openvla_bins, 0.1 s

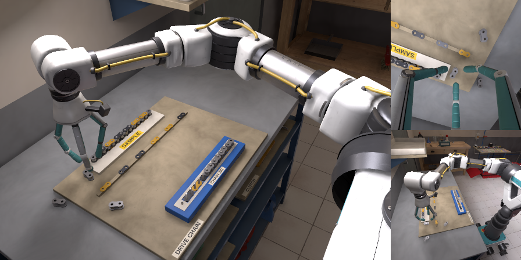R -273 77 853, 3 76 65, -65 51 -56, 41, tips 0 -27 199, 23 13 199, -23 14 199. Base. Camera 694, -3 -76 -65

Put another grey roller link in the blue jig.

125 131 131 128 128 128 60 128 128 128 128 128 128 128 128 128 128 128 128
